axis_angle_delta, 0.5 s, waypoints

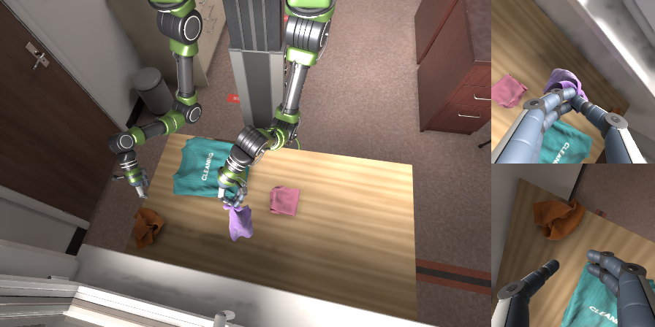R 581 -355 982, 17 0 -98, -85 -51 -15, 40, tips 0 -29 146, 12 28 147, -12 28 147. L 612 60 1139, 42 0 -91, 57 -78 27, 0, tips 0 5 145, 12 -6 147, -12 -7 147. Base. Camera 874 265 2022, -41 -20 -89, -22 97 -11

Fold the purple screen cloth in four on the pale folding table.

right position: 0.0 0.0 0.0; gripper: 4.0; thumb: 0.0 0.0 0.0; index: 0.0 0.0 0.0; middle: 0.0 0.1 0.0
left position: -1.3 2.7 0.2; rotation: -0.23 0.02 0.97 1.3; thumb: 0.0 -1.7 -0.9; index: 0.0 1.5 -0.7; middle: 0.0 1.4 -0.6
base: 0.0 0.0 0.0
